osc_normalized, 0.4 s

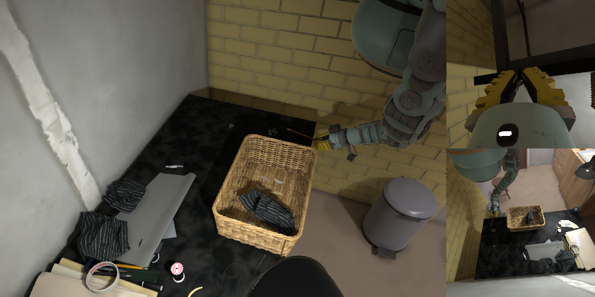R -57 -155 0, -16 -77 -62, 98 -20 0, 5. Camera 892 -209 818, -67 -25 -70, -35 94 0

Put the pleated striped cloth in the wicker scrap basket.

[0.003, -0.020, 0.138, 0.000, 0.000, 0.000, 1.00]
